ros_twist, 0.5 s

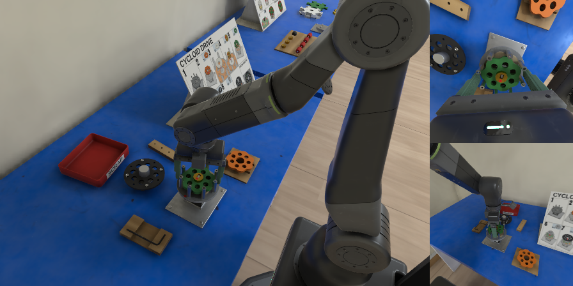R 443 -31 107, 0 0 -100, -93 -36 0, 97. Base. Camera 220 444 736, 27 -67 -69, -89 -45 9

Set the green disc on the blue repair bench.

twist: {linear: {x: 0.000, y: 0.000, z: -0.006}, angular: {x: 0.00, y: 0.00, z: -0.02}}
gripper: {position: 0.057}
cmd_vel: {linear: {x: 0.000, y: 0.000}, angular: {z: 0.000}}
